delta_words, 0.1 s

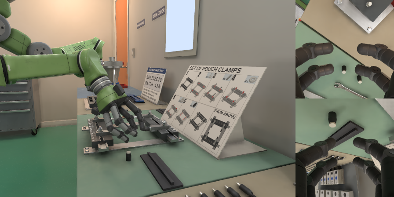R -39 194 536, 59 76 -27, 47 -5 88, 26, tips 19 -21 147, 18 21 146, -18 21 146, -18 -21 146. L -275 164 1085, 0 100 0, 55 0 84, 32, tips 18 24 131, 18 -24 130, -18 -24 130, -18 24 130. Base. Camera 273, 0 18 98, 100 -1 0

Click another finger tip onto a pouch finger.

R left 4 down 6 near 8 tipnear 3 ccw 14 tipright 6 open 1i500500500m500501500r500500500 L right 0 open 1t500500500i500500500m500501500r500500500 B500500500
